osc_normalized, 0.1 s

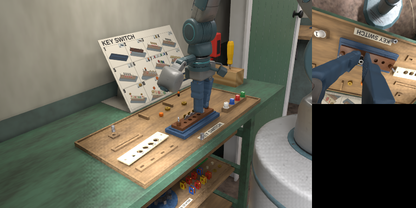R 449 47 67, 0 0 -100, -39 92 -1, 11. Camera -243 485 442, 85 -35 -40, -41 -91 -6

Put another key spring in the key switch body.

[0.004, 0.000, -0.018, -0.027, -0.010, 0.000, 0.83]
